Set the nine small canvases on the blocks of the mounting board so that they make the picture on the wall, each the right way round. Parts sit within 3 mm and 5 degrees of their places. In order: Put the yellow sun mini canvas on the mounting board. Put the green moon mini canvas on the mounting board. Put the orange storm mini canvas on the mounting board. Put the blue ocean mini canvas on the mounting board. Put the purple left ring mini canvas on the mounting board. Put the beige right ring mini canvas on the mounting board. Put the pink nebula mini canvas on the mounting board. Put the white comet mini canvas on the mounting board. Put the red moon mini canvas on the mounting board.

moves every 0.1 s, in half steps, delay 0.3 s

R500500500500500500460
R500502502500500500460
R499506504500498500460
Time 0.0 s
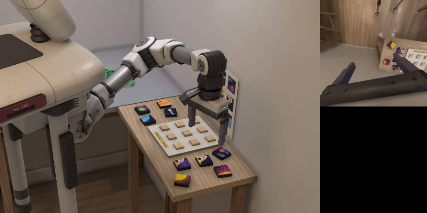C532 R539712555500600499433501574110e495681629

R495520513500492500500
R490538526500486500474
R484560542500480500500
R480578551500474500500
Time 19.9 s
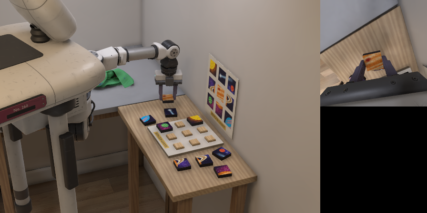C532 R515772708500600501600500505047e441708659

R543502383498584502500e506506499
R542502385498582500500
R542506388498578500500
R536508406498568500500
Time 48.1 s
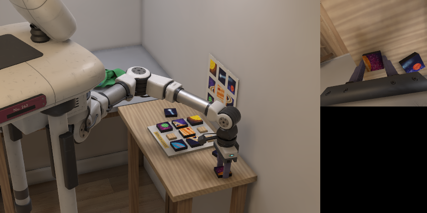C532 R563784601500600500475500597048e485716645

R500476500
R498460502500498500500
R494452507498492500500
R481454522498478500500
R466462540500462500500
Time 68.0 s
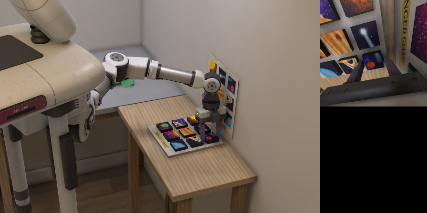C532 R556780650505599488592500538057e464707655

R476406507506500501500
R462404512509500504500
R456408513511500507500
R456422515511500507500
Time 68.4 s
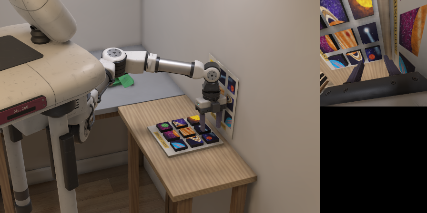C532 R555767650505599489592500538057e462701654

R462438512509500504500
R471460510507500504500
R482476506505500503500
R491490502
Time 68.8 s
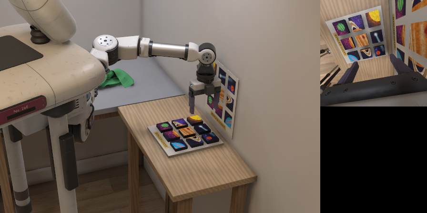C532 R547750652502600495592500538090e455689653

R498496500
hold
hold
hold
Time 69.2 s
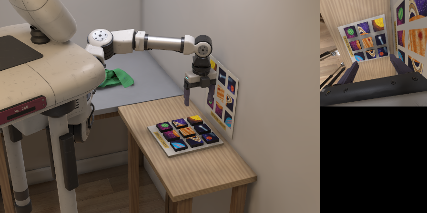C532 R542743654500600500592500538090e452684652

hold
hold
hold
hold
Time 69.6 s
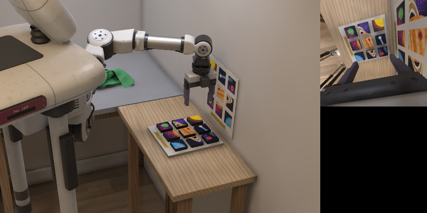C532 R542742654500600500592500538090e452684652

hold
hold
hold
hold
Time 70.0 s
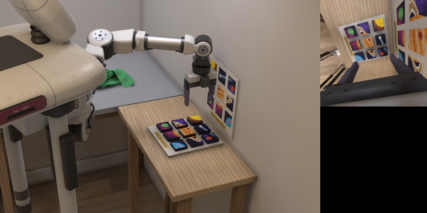C532 R542742654500600500592500538090e452684652

done
